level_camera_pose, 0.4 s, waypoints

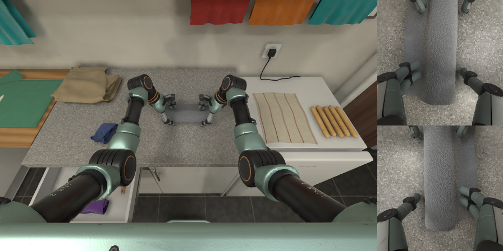R 66 652 493, -44 90 9, 0 -10 100, 76, tips 0 -47 145, 12 46 147, -12 46 147. L -77 651 495, 44 89 9, -1 10 -100, 76, tips 0 47 145, 12 -46 147, -12 -46 146. Base. Head 0 56. Camera 829, 0 83 55, 100 0 0
R516663373456590509500490600076t500500500i500500500m500500500 L481663374544589509499510400076t500500500i500500500m500500500 B500500500 E500500

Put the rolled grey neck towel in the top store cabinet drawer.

R516665373456589509500490600076i500501500 L481664374544589509499510400077t500501500m500499500 B499500500
